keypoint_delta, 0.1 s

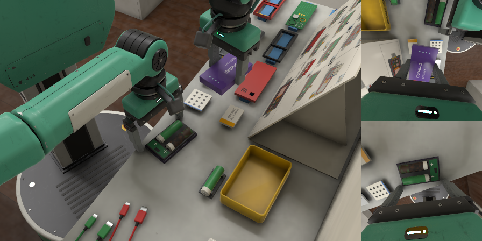R -82 689 519, 5 100 -5, -69 0 -72, 110. L 64 593 591, -1 100 -1, -71 0 70, 59. Camera 704, -4 79 62, 100 5 0

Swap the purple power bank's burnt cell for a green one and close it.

R500500499499501502499501502 L499500500511500491491500510
